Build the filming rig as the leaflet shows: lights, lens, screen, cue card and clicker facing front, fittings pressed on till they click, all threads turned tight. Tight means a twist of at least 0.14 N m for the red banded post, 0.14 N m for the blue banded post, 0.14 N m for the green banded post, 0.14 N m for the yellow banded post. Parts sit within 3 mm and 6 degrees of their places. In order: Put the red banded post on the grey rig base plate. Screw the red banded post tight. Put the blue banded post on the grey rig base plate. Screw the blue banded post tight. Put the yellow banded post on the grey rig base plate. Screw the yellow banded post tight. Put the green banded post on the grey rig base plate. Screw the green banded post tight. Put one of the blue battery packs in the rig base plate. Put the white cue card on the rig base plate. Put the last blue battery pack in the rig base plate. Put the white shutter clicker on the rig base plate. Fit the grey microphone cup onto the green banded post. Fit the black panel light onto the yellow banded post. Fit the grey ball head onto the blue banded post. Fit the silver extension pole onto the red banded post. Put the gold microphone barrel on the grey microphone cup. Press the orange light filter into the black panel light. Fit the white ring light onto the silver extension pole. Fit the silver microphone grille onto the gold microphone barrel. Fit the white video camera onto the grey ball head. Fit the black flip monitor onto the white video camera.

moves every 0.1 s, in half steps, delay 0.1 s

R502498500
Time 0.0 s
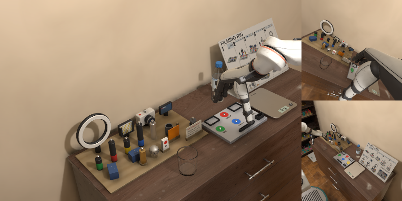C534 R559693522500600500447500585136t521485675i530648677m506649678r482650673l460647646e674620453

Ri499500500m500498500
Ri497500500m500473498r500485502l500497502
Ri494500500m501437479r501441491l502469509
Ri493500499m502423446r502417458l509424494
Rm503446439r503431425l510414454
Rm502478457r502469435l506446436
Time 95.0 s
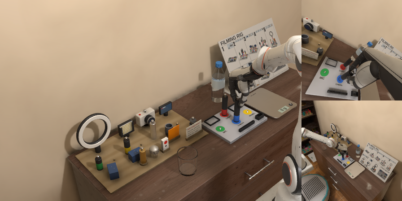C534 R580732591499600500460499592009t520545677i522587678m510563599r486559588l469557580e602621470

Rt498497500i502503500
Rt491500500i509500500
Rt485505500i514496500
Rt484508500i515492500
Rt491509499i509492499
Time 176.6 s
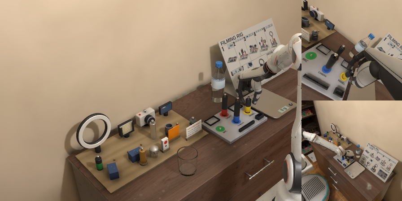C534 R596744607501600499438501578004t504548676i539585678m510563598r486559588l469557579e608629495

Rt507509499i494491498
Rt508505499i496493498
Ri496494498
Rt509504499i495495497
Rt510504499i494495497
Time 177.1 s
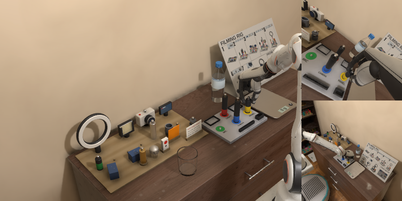C534 R596744607501600500438501578000t506552676i537581678m510563598r486559588l469557579e608629495

Rt511504498i493495497
Rt512505498i493494497
Rt512506498i493493498
Rt511508498i494492498
Rt509509498
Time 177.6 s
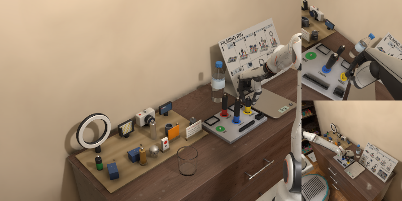C534 R596745607501600500438501578007t516547676i527587678m510563598r486559588l469557579e608629495

Rt504500499i498500499
Rt502497499i499503499
Rt501496499i500504499
Rt496498500i505502500
Rt488501500i511499500
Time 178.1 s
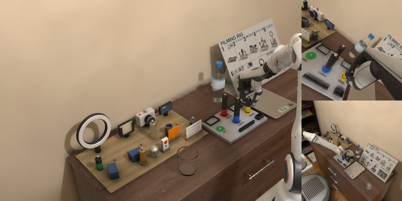C534 R596744607501600500438501578012t522543676i522590677m510563598r486559588l469557579e608629495

Rt484506500i515494500
Rt486508500i513492500
Rt494509500i506492500
Rt502509500i499492499
Rt507510499i495491498
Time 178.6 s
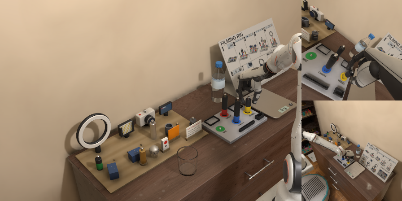C534 R596744607501600500438501578002t504549676i540583678m510563598r486559588l469557579e608629495

Rt508506499i495493498
hold
Rt508504499i495494498
Rt509504499i494495498
Rt511504499i493495498
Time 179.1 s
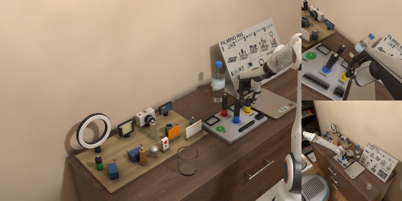C534 R596744607501600499438501578000t507552676i536582678m510563598r486559588l469557579e608629495

R502498498500500500500t512505498i493495497
Rt512506498i493494497
Rt511508497i494492497
Rt510509497i496491497
Rt505500500i497500500
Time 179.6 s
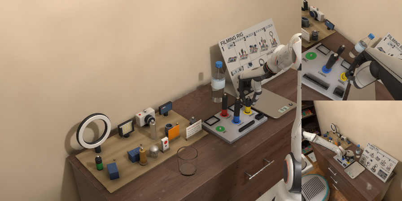C534 R596744607500600499438501578007t517546677i525587678m510563598r486559588l469557579e608629495

Rt503498500i499502500
Rt501496500i499504500
Rt498497499i502503499
Rt491500500i508500500
Rt485504500i514496500
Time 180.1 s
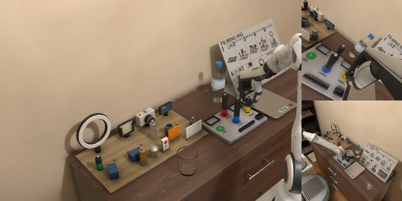C534 R597744607500600499438501578013t521542676i523591678m510563598r486559588l469557579e608629495

Rt484508500i515492500
Rt490509499i509492499
Rt499509499i501492499
Rt506509499i496491498
Rt508509499i495491498
